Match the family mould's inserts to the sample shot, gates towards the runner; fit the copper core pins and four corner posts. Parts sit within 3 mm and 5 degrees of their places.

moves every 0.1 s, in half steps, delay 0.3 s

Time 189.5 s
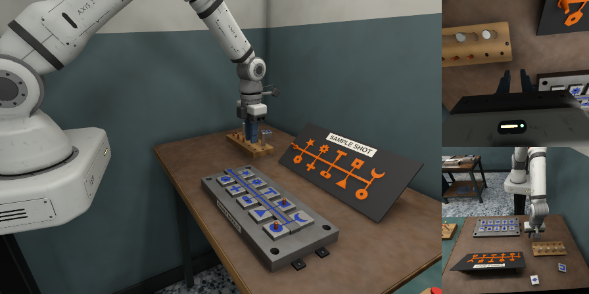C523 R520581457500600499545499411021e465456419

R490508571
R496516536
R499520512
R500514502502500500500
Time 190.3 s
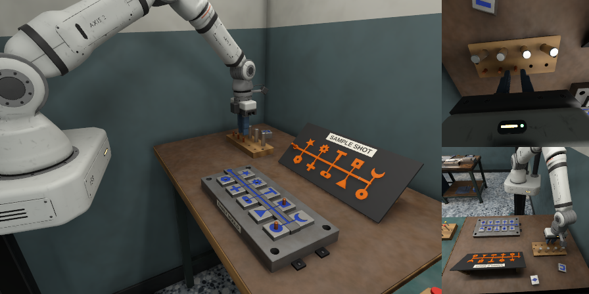C523 R517585479500600500545500411021e463466432

R500522500
R500528500
R500524500
R500518498
R500510500500500500479
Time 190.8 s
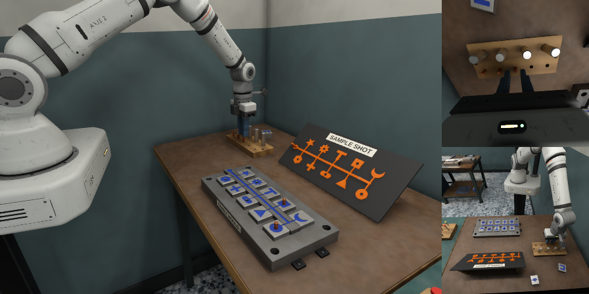C523 R517587479500600500545500411021e464468432

hold
hold
hold
hold
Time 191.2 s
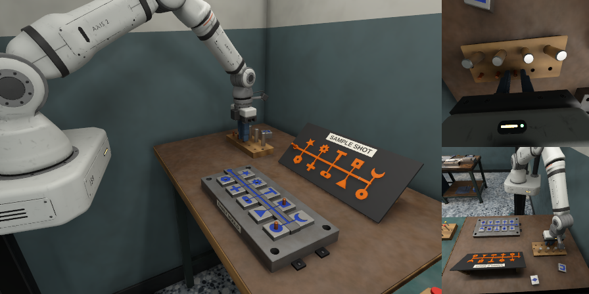C523 R517591479500600500545500411021e465470433

hold
R500496500
R500480500
R500460498
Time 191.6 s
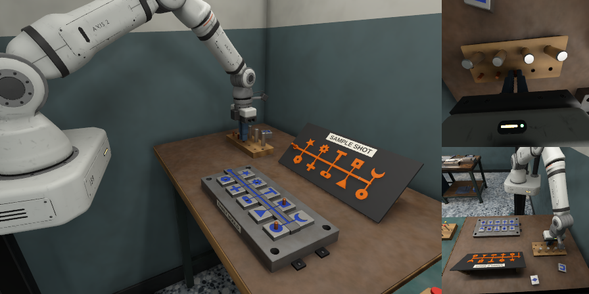C523 R517591479500600500545500411006e465470433

R498442494
R497440484
R498458456
R496484422
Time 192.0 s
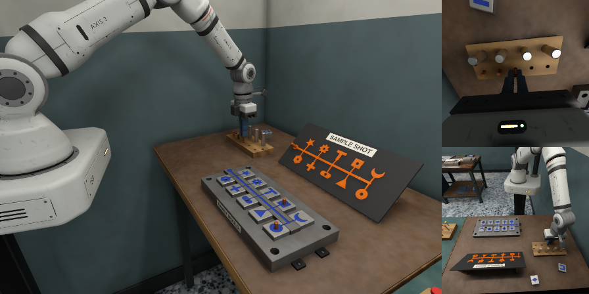C523 R517584479500600500545500411006e463465431

R495498394
R492500378
R491498370
R491500368
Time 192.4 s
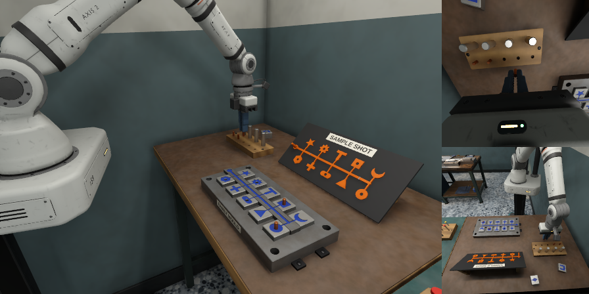C523 R516578464500600500545500411006e462455423

R493500370
R493500370
R493500370
R491500368
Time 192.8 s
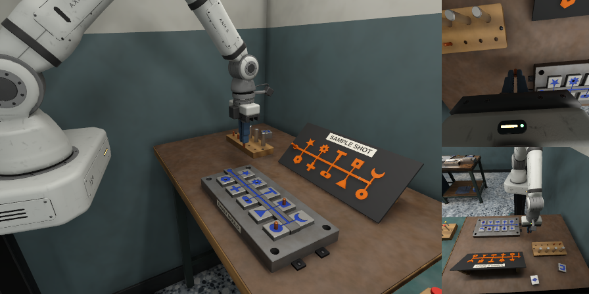C523 R514578437500600501545501411006e463447409

R491500370
R491500370
R493500370
R493500374
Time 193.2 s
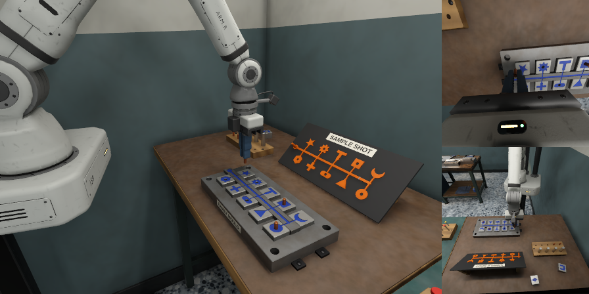C523 R513578409500600501545501411006e464442394

R495504396
R496508424
R498516460
R499520484
